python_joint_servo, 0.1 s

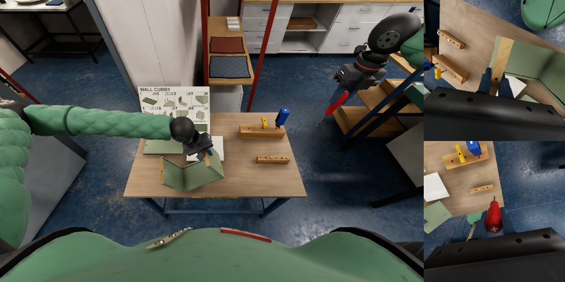R joints 92 81 -89 126 92 -92 45, 583 -449 470, 0 0 -100, 0 -100 0, 27. L joints 69 45 -99 133 57 -60 -76, 502 16 236, 7 -40 -92, -18 90 -40, 16. Torso joints 888. Base. Head 0 54. Camera 135 -3 857, 58 0 -82, 0 -100 0
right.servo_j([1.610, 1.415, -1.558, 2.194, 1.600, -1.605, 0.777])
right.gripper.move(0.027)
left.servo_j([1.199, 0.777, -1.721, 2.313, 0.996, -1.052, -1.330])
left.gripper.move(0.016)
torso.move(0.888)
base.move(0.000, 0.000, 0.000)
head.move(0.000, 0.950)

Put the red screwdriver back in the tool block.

right.servo_j([1.610, 1.415, -1.558, 2.195, 1.600, -1.604, 0.779])
right.gripper.move(0.000)
left.servo_j([1.219, 0.689, -1.759, 2.259, 1.027, -1.172, -1.318])
left.gripper.move(0.000)
